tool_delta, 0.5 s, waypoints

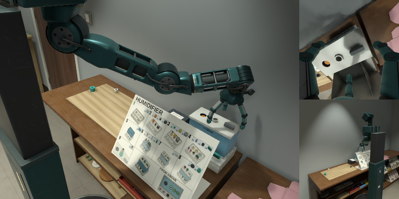R 353 534 744, 0 100 1, -24 1 -97, 137, tips 0 -77 153, 66 38 153, -67 38 152. Base. Camera 752, 3 52 85, 100 -5 0

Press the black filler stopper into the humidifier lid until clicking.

R471496490503494500478t500512499i491495499m511494500 B500500500
